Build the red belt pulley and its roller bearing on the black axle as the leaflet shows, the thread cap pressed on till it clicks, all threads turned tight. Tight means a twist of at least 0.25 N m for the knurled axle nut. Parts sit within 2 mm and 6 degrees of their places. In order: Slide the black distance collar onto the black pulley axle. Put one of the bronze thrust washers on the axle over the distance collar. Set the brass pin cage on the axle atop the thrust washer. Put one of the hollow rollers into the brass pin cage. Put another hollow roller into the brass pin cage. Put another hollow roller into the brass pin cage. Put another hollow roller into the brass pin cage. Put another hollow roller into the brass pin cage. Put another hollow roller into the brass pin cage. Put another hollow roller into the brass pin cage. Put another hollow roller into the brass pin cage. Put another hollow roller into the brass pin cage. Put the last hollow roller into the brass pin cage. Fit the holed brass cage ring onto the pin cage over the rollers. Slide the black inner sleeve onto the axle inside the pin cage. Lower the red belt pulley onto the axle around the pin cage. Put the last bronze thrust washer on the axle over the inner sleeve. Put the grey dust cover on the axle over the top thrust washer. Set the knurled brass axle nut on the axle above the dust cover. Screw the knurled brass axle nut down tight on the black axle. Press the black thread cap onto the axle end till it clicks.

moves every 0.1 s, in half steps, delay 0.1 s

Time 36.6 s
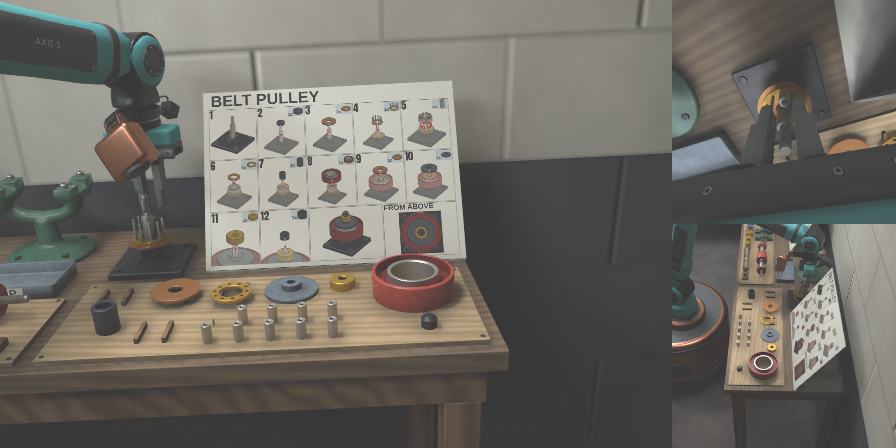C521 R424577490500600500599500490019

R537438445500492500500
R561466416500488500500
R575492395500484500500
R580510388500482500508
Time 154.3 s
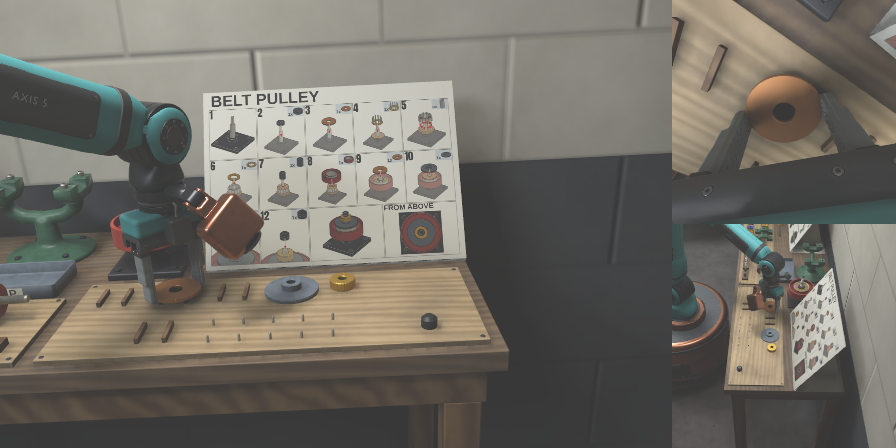C521 R440600449500600500569500572069

R493406513
R483398529
R472394547
R463394565500502500500
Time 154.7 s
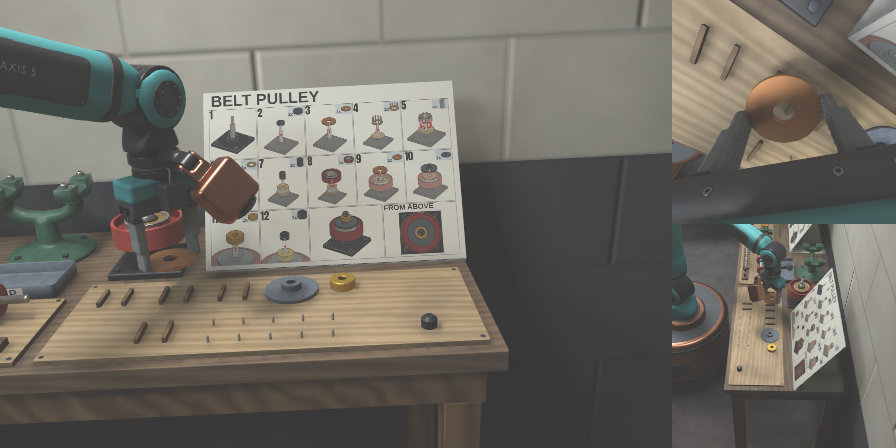C521 R439587451500600500569500572069

R457400580
R449420595
R443444605
R438472609501502502500
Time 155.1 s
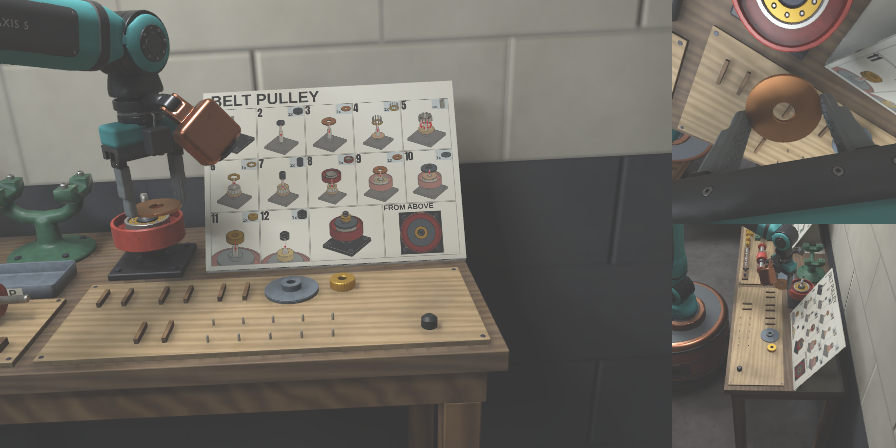C521 R432569465501600500570500571069

R441492606
R454514581
R469530554
R486546525
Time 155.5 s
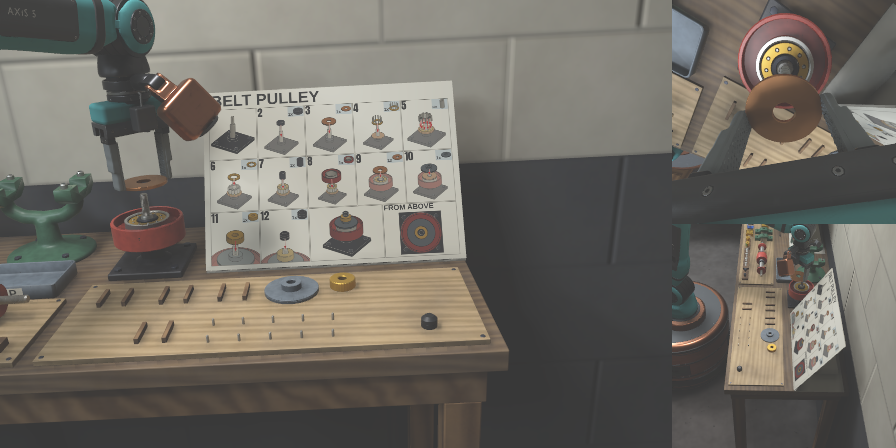C521 R424568481500600499571500571069

R495554507
R500556500
R499552498
R501534497
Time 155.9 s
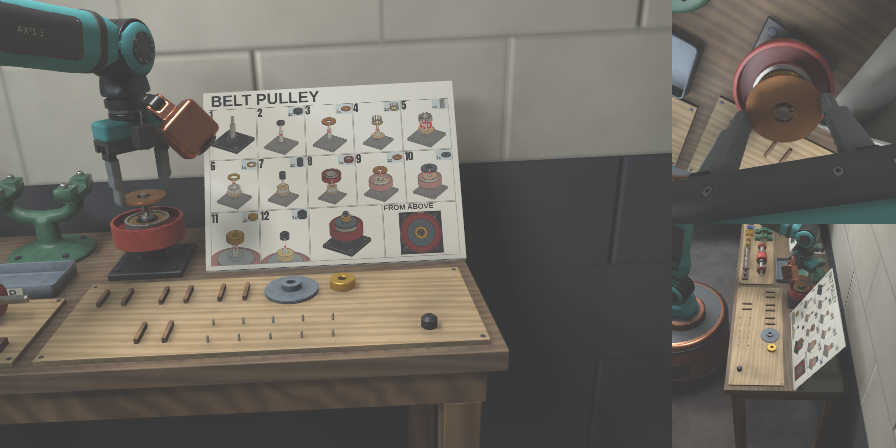C521 R422578484500600500571500571069

hold
hold
hold
hold
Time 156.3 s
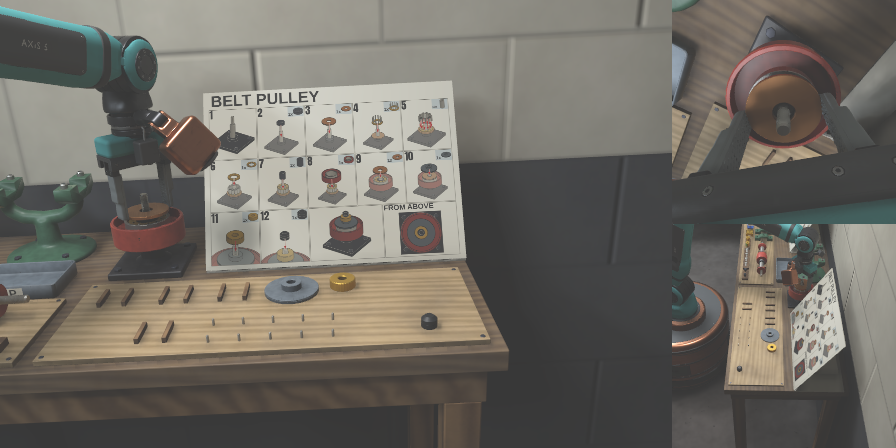C521 R422581484500600500571500571069

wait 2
R499498498
R499502498
R499504498
R501506497
R501506497
R501504497
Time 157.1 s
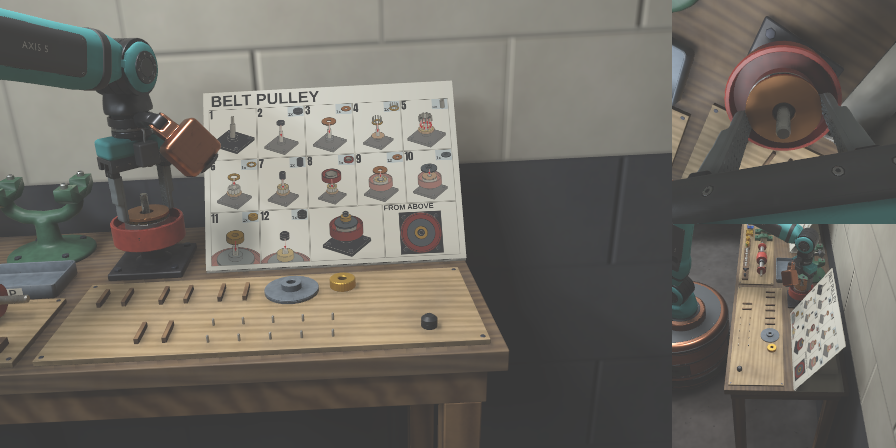C521 R422583484500600500571500571069

hold
hold
hold
R501498497500500500513
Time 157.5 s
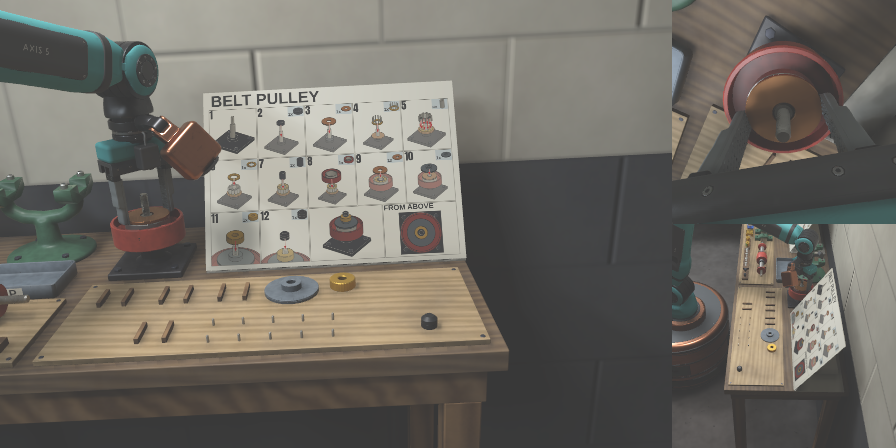C521 R422583484500600500571500571069

hold
hold
hold
R498492496
R498472496
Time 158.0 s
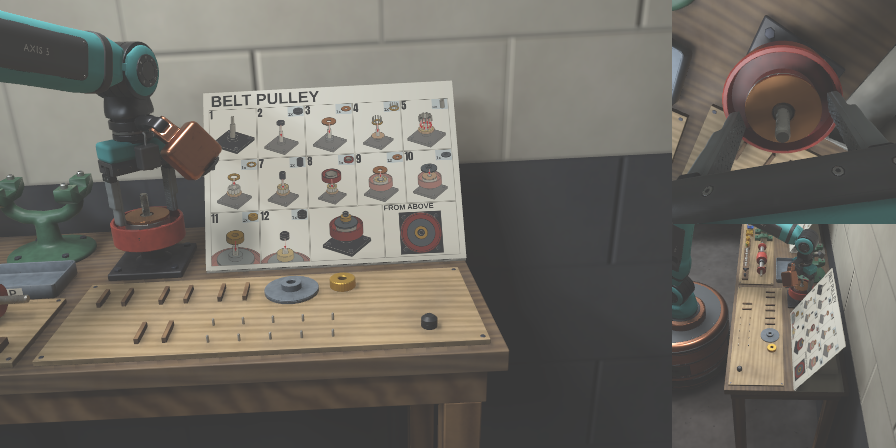C521 R422583484500600500571500571082

R499446498
R503422496
R510414493
R538428477
